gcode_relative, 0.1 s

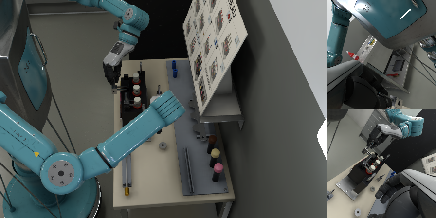R 505 -194 219, 0 0 -100, 1 100 0, 32, tips 15 23 124, 24 70 125, 7 71 125. L 374 28 188, -5 -22 -97, 63 75 -20, 0, tips 15 -38 125, 16 -57 126, 7 -45 65. Base. Camera 447 -846 1075, 7 64 -77, 100 -9 2

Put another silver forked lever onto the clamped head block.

T1 G91 G1 X0.0 Y0.0 Z0.0 A0.0 B0.0 C0.0 S32.4
T2 G91 G1 X-0.1 Y0.7 Z-1.5 A-0.4 B0.0 C0.3 S0.0
